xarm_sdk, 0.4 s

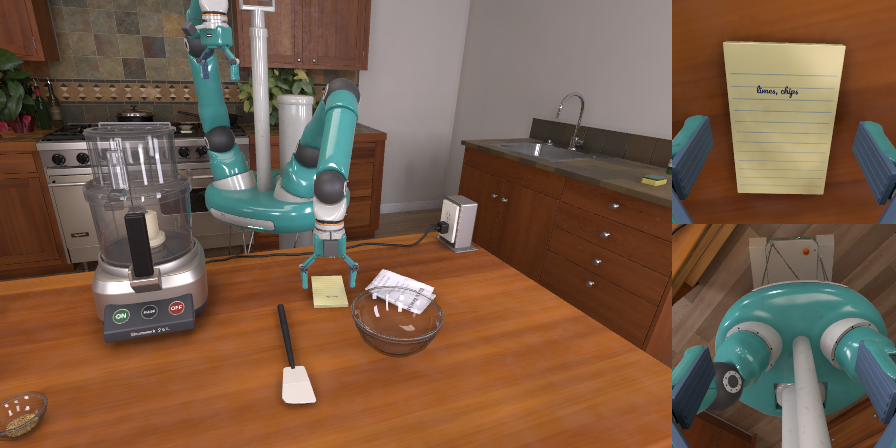R 301 41 452, 0 0 -100, 0 -100 0, 96. L 488 488 22, 7 5 -100, 52 -85 0, 95. Camera 1192 840 493, -84 -40 -37, -44 90 3
right.set_servo_cartesian([301.4, 40.9, 452.1, -180.0, 0.0, 0.0])
right.set_gripper_position(850)
left.set_servo_cartesian([487.9, 488.4, 21.7, -179.8, -5.1, 31.6])
left.set_gripper_position(845)

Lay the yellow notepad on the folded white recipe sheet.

right.set_servo_cartesian([301.2, 40.9, 452.0, -180.0, 0.0, 0.0])
left.set_servo_cartesian([488.7, 489.2, 12.4, -179.8, -5.2, 31.7])
